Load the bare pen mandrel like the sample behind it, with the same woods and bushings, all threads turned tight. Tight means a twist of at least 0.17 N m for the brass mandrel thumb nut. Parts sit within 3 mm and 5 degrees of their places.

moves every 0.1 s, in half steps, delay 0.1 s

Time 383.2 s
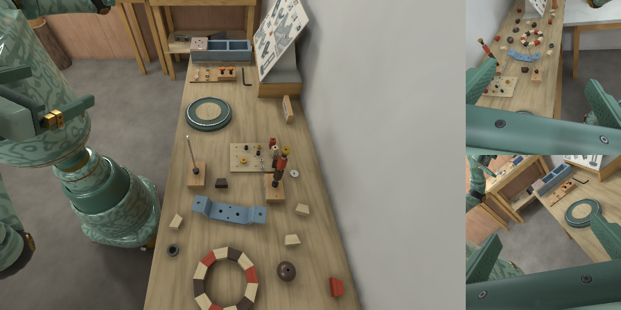C554 R423563334522534591591527468110e391613273 L426560435522540411408538494110e366589504

hold
B501497500
B504488499
B509476498
R505502493 L505500493 B513464497
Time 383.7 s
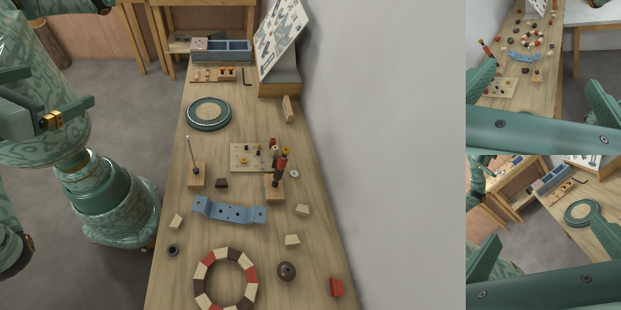C554 R424563332522534591591527468110e392613272 L427560434522540411408538494110e368589503

B516454496
B519445495
B520441495
B521438495
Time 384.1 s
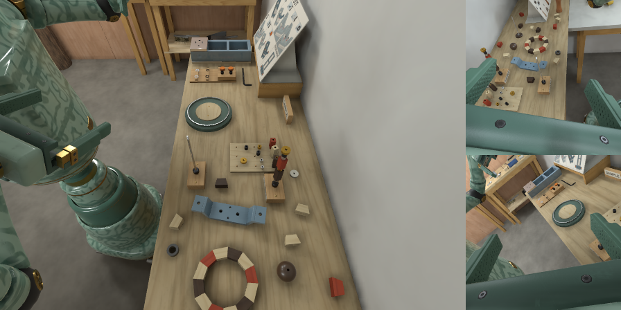C554 R438563314524534591590527467110e403613257 L442560416521540411408538495110e381589488

B522437495
B521439495
B519445495
B517452496
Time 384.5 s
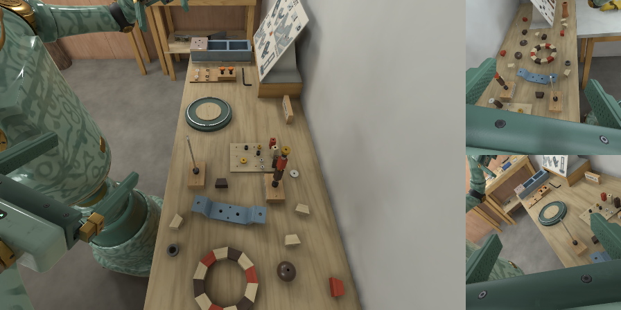C554 R455563292525534591590527465110e419613235 L461560393520540411407538497110e400589466

B514462497
B509473498
B505485498
hold
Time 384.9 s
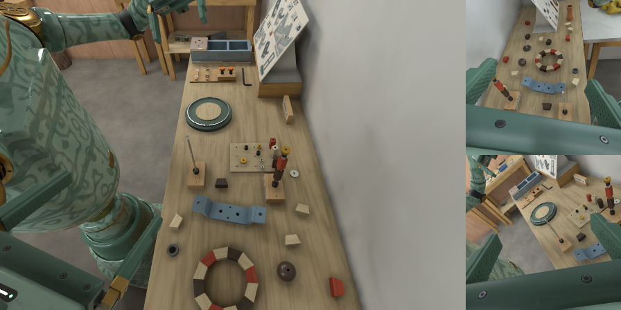C554 R464563279525534591589527465110e429613220 L471560380519541411407538498110e413589452

hold
hold
hold
hold
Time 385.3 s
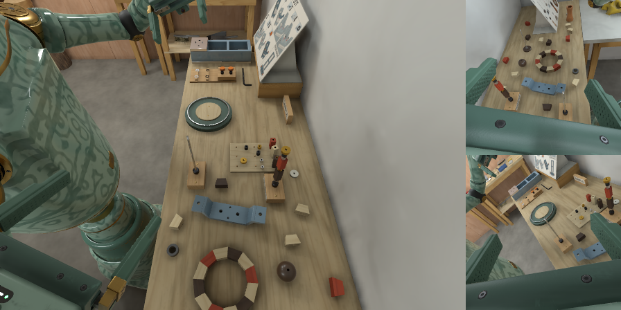C554 R464563279526534590589527464110e430613219 L470560380519540410407538498110e414589451

hold
hold
hold
hold
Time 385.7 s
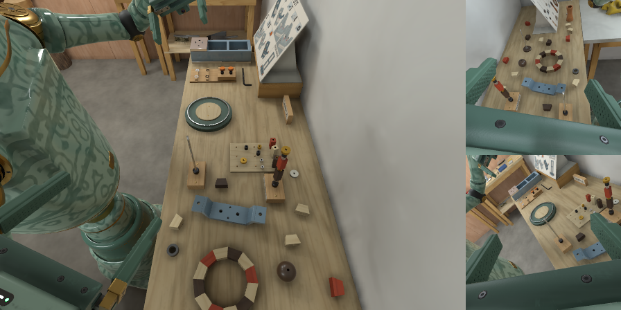C554 R464563279526534590589527464110e430613219 L471560380519540410407538498110e414589451

hold
E509504
E533516
E564531
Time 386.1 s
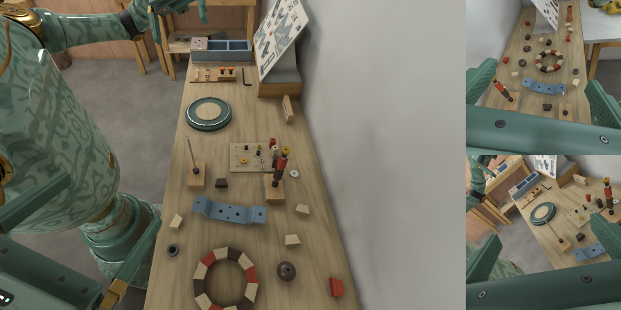C554 R464563279526534590589527464110e430613219 L471560380519540410407538498110e414589451

E589543
E594546
E576537
hold
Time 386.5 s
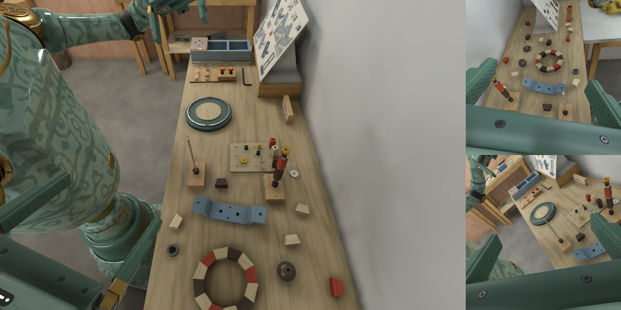C554 R464563279526534590589527464110e430613219 L471560380519540410407538498110e414589451

hold
hold
hold
hold
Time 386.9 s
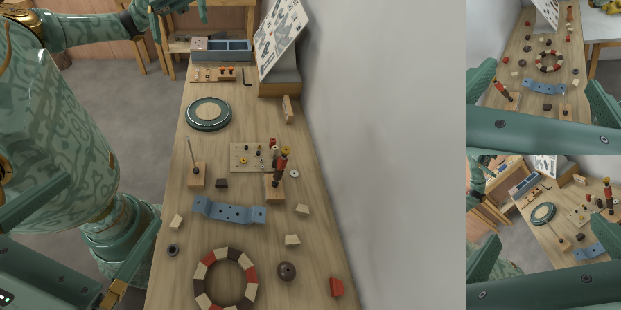C554 R464563279526534590589527464110e430613219 L471560380519540410407538498110e414589451

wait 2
R500504500 L500504500
R500516500e489512493 L500516500e492502514
R502532501e485526488 L502534501e490512524
R502548501e486540490 L501548502e490526524
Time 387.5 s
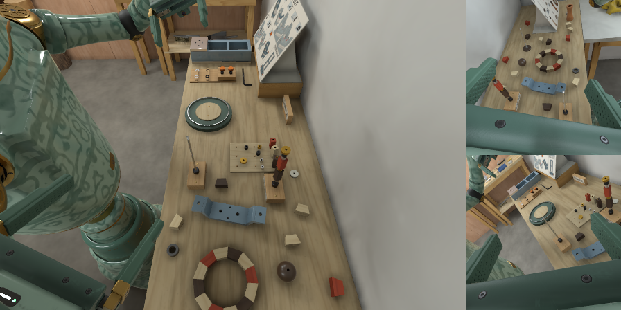C554 R464566279526534590589527465110e428614219 L471562380519541411407538498110e413589452

R502554501e486548496 L501554502499500502500e493536519
R500552500e490548499 L500554500e493538517
R498544499e494544498 L498546499e498536514
R496536499e501538496 L496536499e501532513
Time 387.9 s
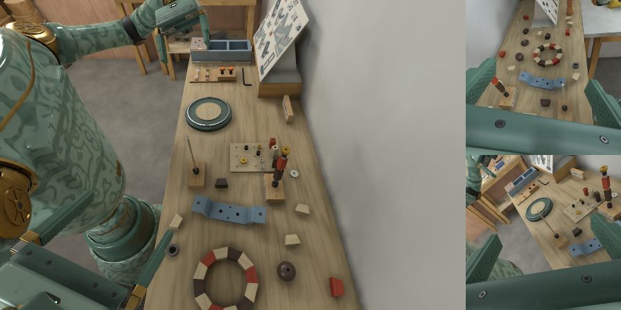C554 R464576279526534590589527464110e425623218 L471574380518541410407537498110e411596456

R496522499e508526494 L496520499e503522511
Re505510495 L496504499501500498500e502508509
Le499500504
hold
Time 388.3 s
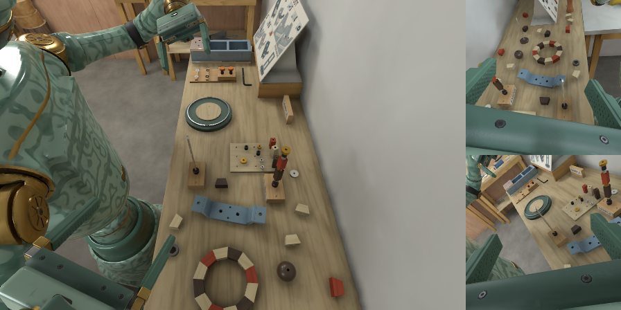C554 R464580279526534590589527464110e426629217 L471577380519541411407538498110e412600459

hold
hold
L506508500501494504460
R498500499 L513516497500486508460
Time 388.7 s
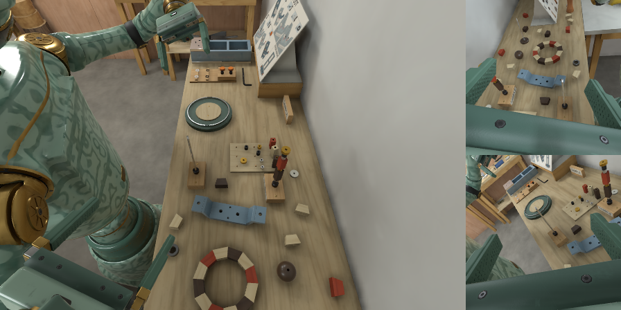C554 R464580279526534590589527465110e426629217 L471577380519541411407538497110e412600459

L522526495503476511460
L529532493505472514460
L533534494504468516465
L533534494504466518500
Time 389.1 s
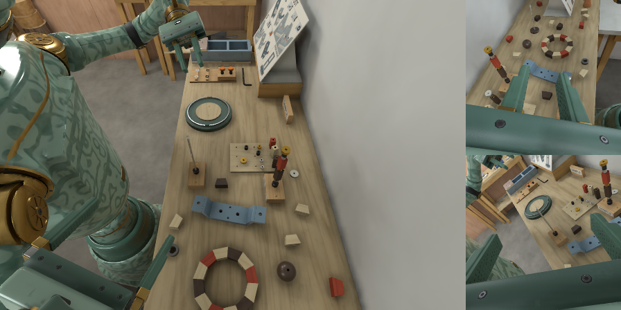C554 R464580279526534590589527465110e426629217 L476583379530545416406530482027e411601459

L535536495506466518500
L533536494506468516500
L533536494504468516500
L532536496504466518500
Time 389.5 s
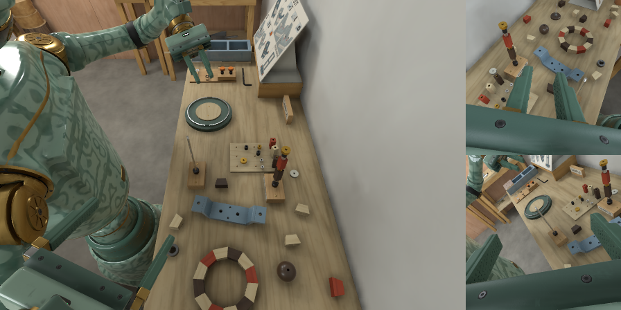C554 R464580279526534590589527465110e426629217 L483591377543552426410519461027e412600458

L532536496506466518500
L532536496506466516500
L533536494506466516500
L532536496504466518500
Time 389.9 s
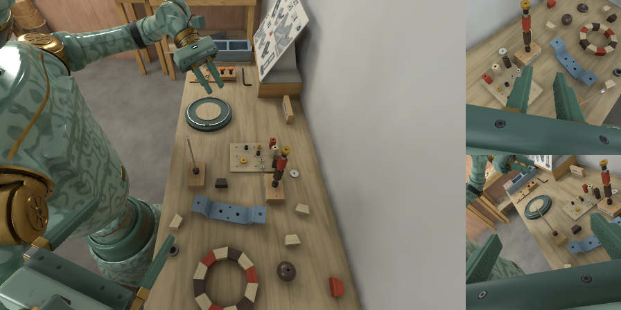C554 R464580279526534590589527464110e426629217 L490598376552560440420510440027e416599456

L534538497504468518500
L535548499506468516500
L541562502506468516500
L544576507504470516500
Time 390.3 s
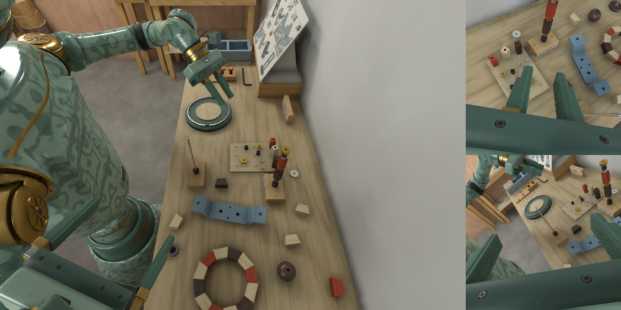C554 R464580279526534590589527464110e426629217 L498608376557569455436503424027e422598452

L544588514503476511500
L541596519502484507500
L535600524501492504500
L533600525
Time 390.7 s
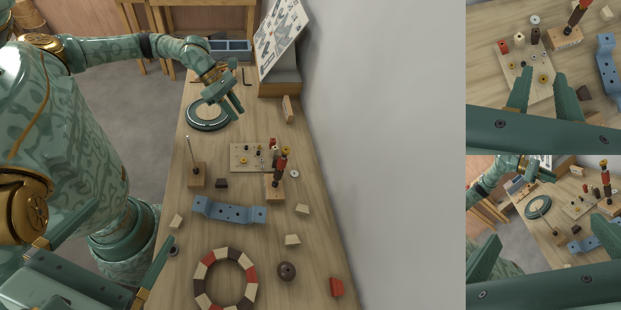C554 R464580279526534590589527464110e426629217 L507626379557574465448499415027e425604447

L529600524
L524596521501500498500
L513580512
L505556505
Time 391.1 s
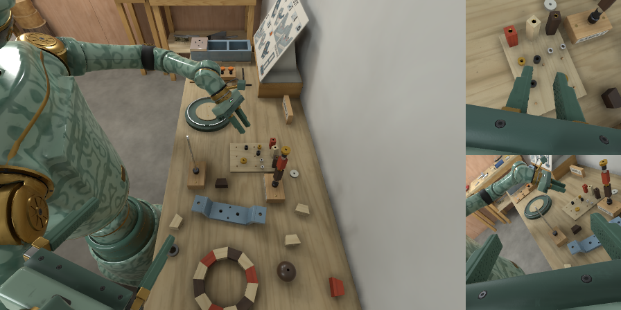C554 R464580279526534590589527464110e426629217 L513646383557574465448499414027e423614444

L499530502
hold
hold
hold
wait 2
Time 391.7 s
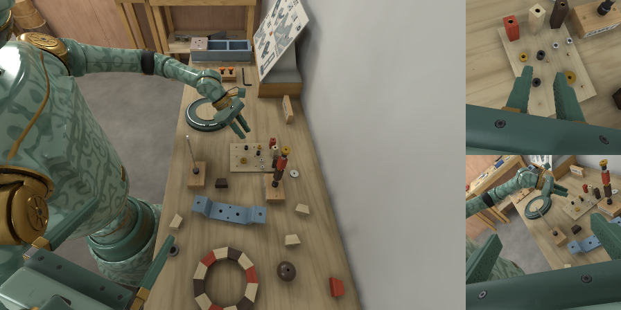C554 R464580279526534590589527465110e426629217 L513652384558574465449500414027e422618443

hold
L498496499
hold
L500498500
hold
L500504500
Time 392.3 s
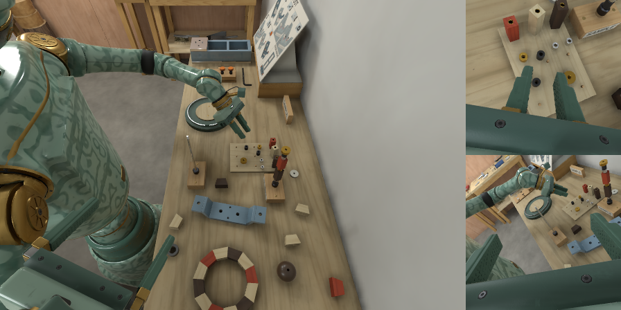C554 R464580279526534590589527465110e426629217 L513652384558574465449500414027e422618443

L505522497
L509544496
L512564495
L512570495
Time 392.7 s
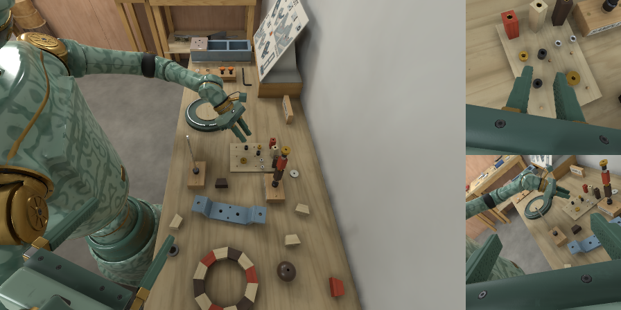C554 R464580279526534590589527465110e426629217 L515658383557574465448500414027e422620442

L507562496
L502544499
L498524499
L498508499
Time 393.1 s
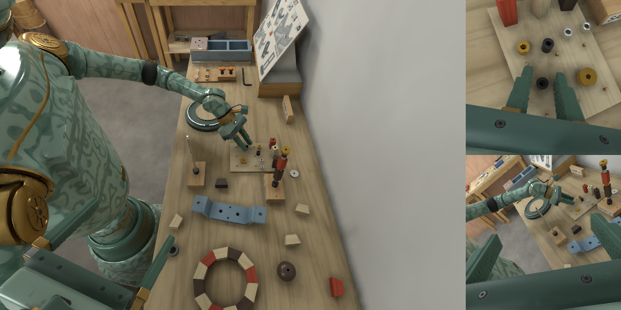C554 R464580279526534590589527465110e426629217 L516670383557574465449500414027e422625437

hold
hold
L500498500500500500495
hold
L498498499500500500495
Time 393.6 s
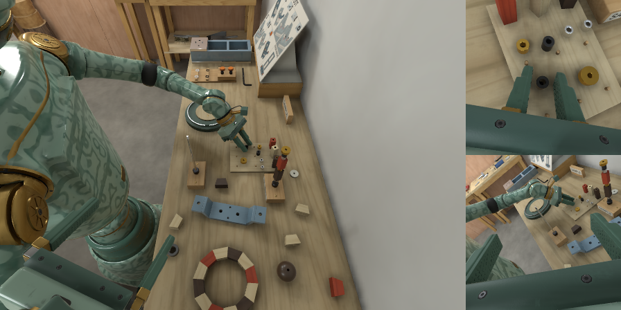C554 R464580279526534590589527465110e426629217 L516670383557574465449500414022e421626437

hold
L499500502500500500495
L500500500
L500500500500500500495
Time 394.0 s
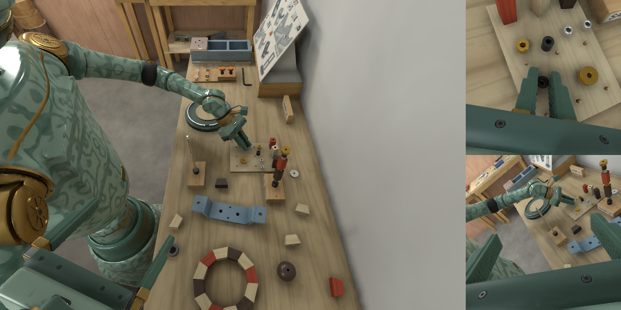C554 R464580279526534590589527465110e426629217 L516670383557574465449500414014e421626437

hold
L500496500
L498478499
L498454499
L494426498
